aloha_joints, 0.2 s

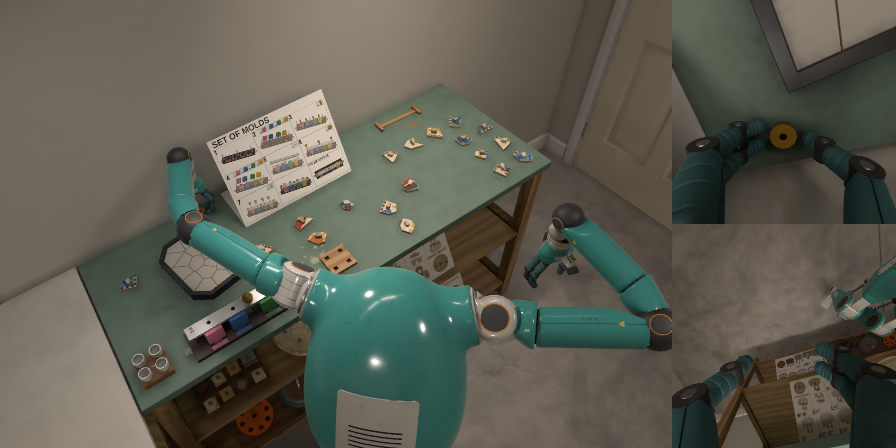R joints -38 91 86 134 -69 99 100, 287 -390 109, 0 -1 -100, -51 86 0, 67, tips 0 -43 145, 12 42 147, -12 42 147. L joints 75 97 -53 51 -78 88 95, 464 686 22, 0 0 -100, -48 88 0, 40, tips 0 29 145, 12 -28 147, -12 -28 146. Torso joints 355. Base. Camera -623 -80 1354, 62 17 -76, 18 -98 -7
[1.314, 1.695, -0.926, 0.891, -1.361, 1.529, 1.654, 0.31, 0.000, 0.029, 0.145, 0.012, -0.028, 0.147, -0.012, -0.028, 0.146, -0.666, 1.597, 1.500, 2.338, -1.208, 1.723, 1.751, 0.53, 0.000, -0.043, 0.145, 0.012, 0.042, 0.147, -0.012, 0.042, 0.147, 0.355, 0.000, 0.000, 0.000]

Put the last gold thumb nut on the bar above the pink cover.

[1.305, 1.694, -0.927, 0.894, -1.356, 1.519, 1.654, 0.31, 0.000, 0.029, 0.145, 0.012, -0.028, 0.147, -0.012, -0.028, 0.146, -0.666, 1.597, 1.500, 2.338, -1.209, 1.723, 1.751, 0.54, 0.000, -0.043, 0.145, 0.012, 0.042, 0.147, -0.012, 0.042, 0.147, 0.355, 0.000, 0.000, 0.000]
